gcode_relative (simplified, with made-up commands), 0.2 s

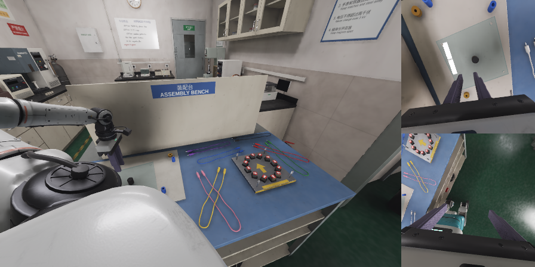R 335 -164 524, 0 0 -100, 0 -100 0, 128. L 83 671 104, -4 2 -100, -45 -89 0, 33. Base. Head 54 32. Camera 123 72 574, 50 68 -53, 81 -59 0

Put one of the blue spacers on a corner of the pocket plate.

T2 G91 G1 X-41.9 Y32.6 Z-0.1 A-0.3 B-0.7 C11.2 S33.0
